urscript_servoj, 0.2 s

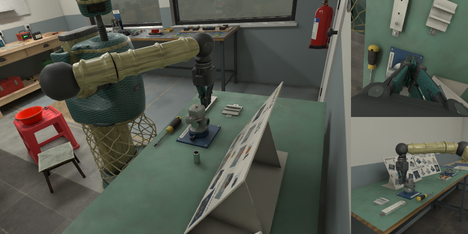R joints 121 46 71 105 -69 -89 -33, 708 -197 120, -1 0 -100, 100 -3 -1, 0. Torso joints 465. Camera 1046 -979 574, -46 73 -51, 88 46 -13
servoj([2.1032, 0.8052, 1.2448, 1.8312, -1.1969, -1.5516, -0.5750])
rq_move(255)
set_torso([0.465])

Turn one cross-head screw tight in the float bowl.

servoj([2.1027, 0.8059, 1.2514, 1.8442, -1.2042, -1.5531, -0.5638])
